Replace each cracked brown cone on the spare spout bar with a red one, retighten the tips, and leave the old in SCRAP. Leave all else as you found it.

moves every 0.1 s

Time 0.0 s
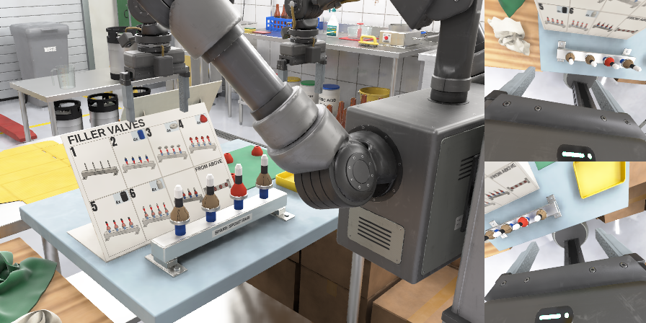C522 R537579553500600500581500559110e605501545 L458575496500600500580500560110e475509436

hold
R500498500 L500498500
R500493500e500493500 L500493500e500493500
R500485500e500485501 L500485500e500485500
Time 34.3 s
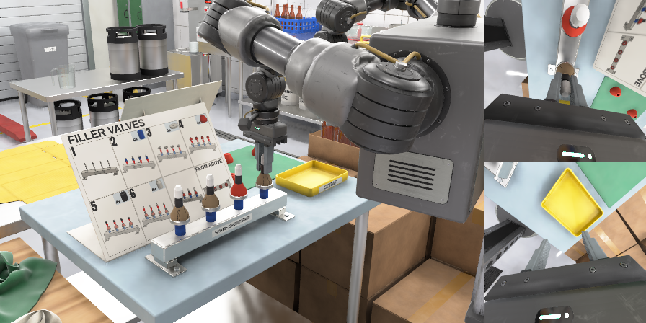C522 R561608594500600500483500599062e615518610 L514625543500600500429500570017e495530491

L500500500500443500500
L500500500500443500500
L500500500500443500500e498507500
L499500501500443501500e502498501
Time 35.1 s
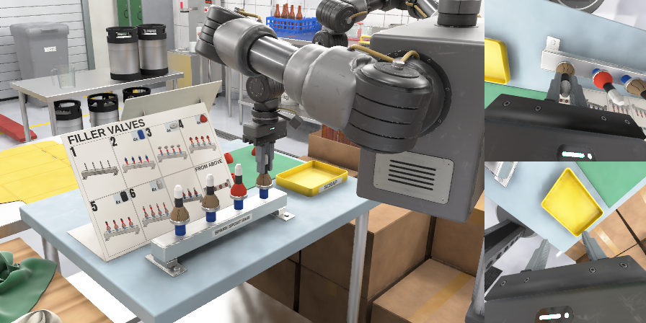C522 R561608594500600500483500599062e615518610 L515625543500600500435500424017e493536490

L499500500500443500500e500499500
L499500500500443500500e500499500
L498500500500443501500e501497500
L498500500500443500500e502498501
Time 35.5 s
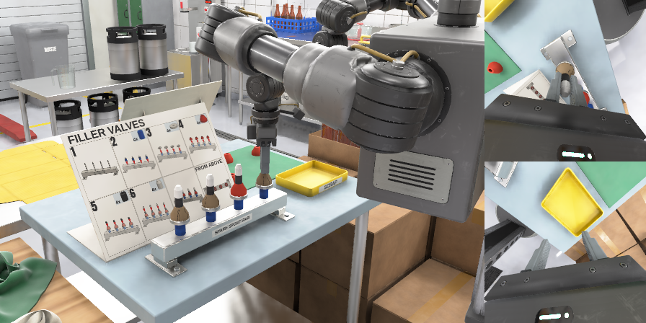C522 R561608594500600500483500599062e615518610 L515625543500600500501500400017e493535490

L498500500500444500500e500500500
L498499500500443500500e500500500
L498499499500443500500e500499500
L499499499500444500500e500499500
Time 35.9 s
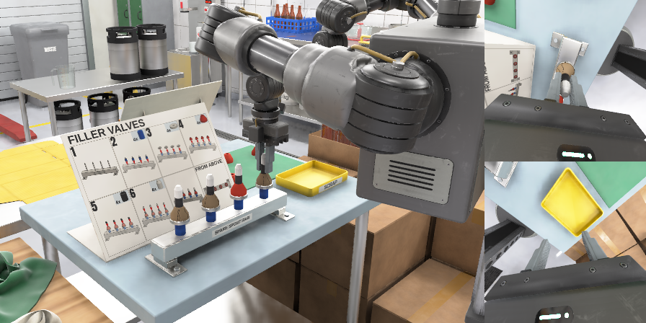C522 R561608594500600500483500599062e615518610 L515625543500600500580500440017e493535490

L499499499500443500500e500499500
L499499499500443500500e502497501
L499499499500443500500
L499498499500443500500e499504500
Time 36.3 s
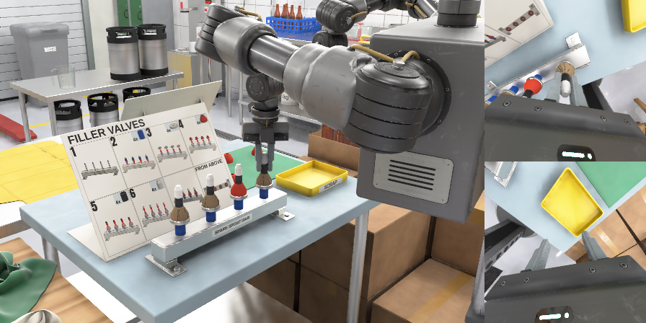C522 R561608594500600500483500599062e615518610 L515625543500600500600500507017e493535490

L500499499500447500500e500500500
L500499499500467500500
L500500499500486500500
hold
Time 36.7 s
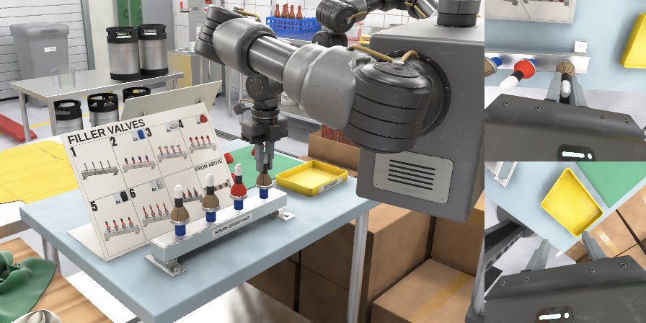C522 R561608594500600500483500599062e615518610 L514625543500600500584500555017e492535490

hold
L500494499500502500500
L500488499500504500500
L500479499500507500500
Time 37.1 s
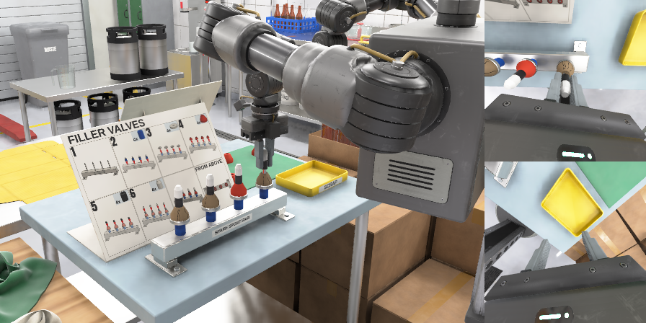C522 R560608594500600500483500599062e615518610 L514621543500600500585500552017e492534490

L500474499499510500500
L498471495499512500500
L496473490500513500500e498471490
L491479480500511500500e489470481
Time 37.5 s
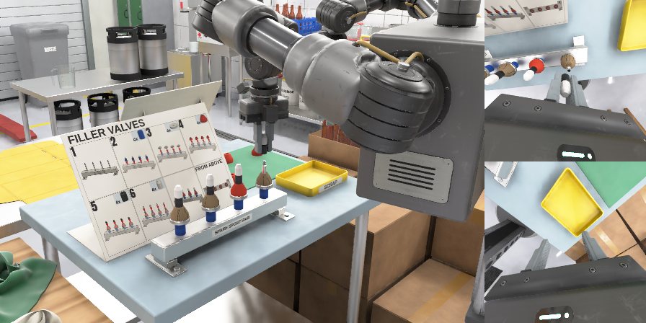C522 R561608594500600500483500599062e615518610 L513610541499600500593501537017e492524487

R499500498 L486486470500509499500e480477474
R495500494 L481492460500506499500
R488499487 L478497454
R479499478 L477500452499502500500
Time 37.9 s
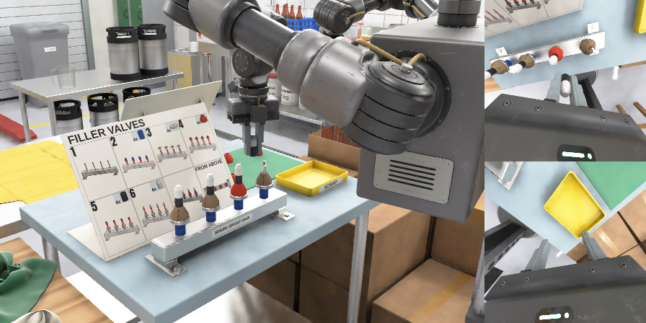C522 R557608591500600500483500599062e612517609 L505607524500600500595500530017e481518474

R472500469 L477500452499503500500
R467500462e454492487 L478500453500503500500e473495459
R463500458e448491482 L479500453500502500500e476495457
R461499456e447493478 L480500457499502500500
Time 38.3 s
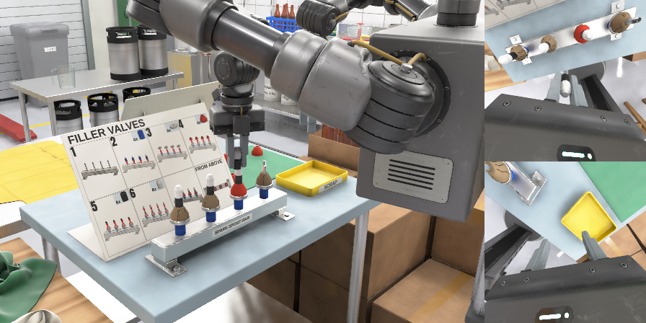C522 R543608575501600500483500599062e594514604 L496608505500600500596500526017e469516457

R461500456e449496476 L483499463499502500500
R461500457500500501500e450498473 L488499474
R462501458e453499471 L493500485
R463503458 L497500494
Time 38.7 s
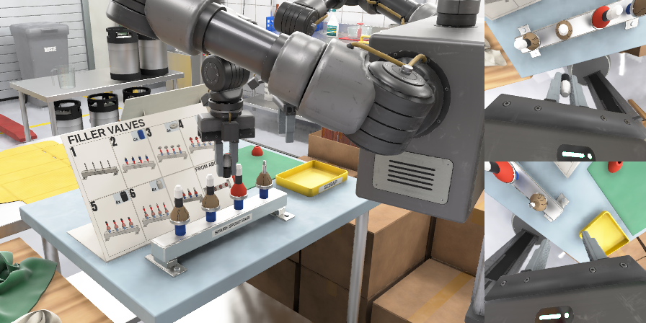C522 R529608559501600501483500599062e573513593 L492607495500600500597500525017e464516446

R464506460
R470513466
R477520475
R486529485
